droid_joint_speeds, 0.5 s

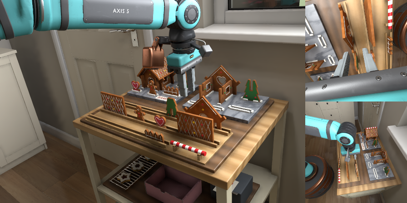R joints -1 5 97 0 77 -106, 712 10 151, 2 1 -100, -96 -29 -2, 32. Camera 238 -586 482, 46 78 -42, 83 -55 -13

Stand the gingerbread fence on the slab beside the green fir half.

[-0.05, -0.28, 0.50, 0.00, -0.21, 0.05, 0.71]
